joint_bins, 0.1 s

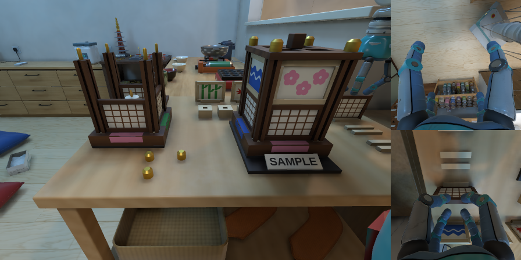R joints 71 124 -106 97 112 -58 -26, 214 -685 91, 0 0 -100, 100 8 0, 30, tips 0 -22 123, 21 0 123, 0 21 123, -21 0 123. L joints 112 100 -82 117 -61 103 -48, 337 394 332, 0 0 -100, 0 -100 0, 126, tips 0 73 123, 73 0 123, 0 -73 123, -73 0 123. Torso joints 392. Base. Head -41 30. Camera 145 -59 229, 66 -57 -50, -65 -76 0

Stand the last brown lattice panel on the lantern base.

127 126 126 127 129 131 128 44 128 128 128 128 128 128 128 128 128 128 128 128 128 128 128 128 128 128 128 255 128 128 128 128 128 128 128 128 128 128 128 128 128 128 128 128 128 128
